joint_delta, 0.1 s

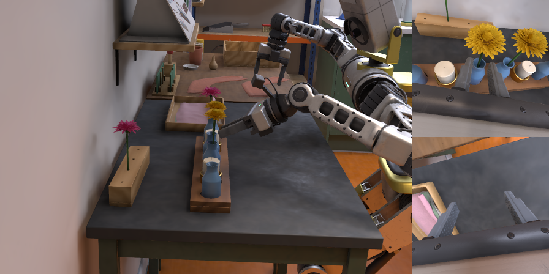R joints 133 79 -109 123 -77 98 -52, 352 -325 912, 17 2 -99, -98 -11 -17, 80. L joints 121 102 -105 132 -110 50 29, 442 364 937, 86 -13 -49, -14 -99 1, 26. Torso joints 236. Base. Camera 346 1585 1352, 11 -94 -33, -99 -13 3

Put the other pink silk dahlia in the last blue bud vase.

R500499500500500500500500 L504532527507540520459500
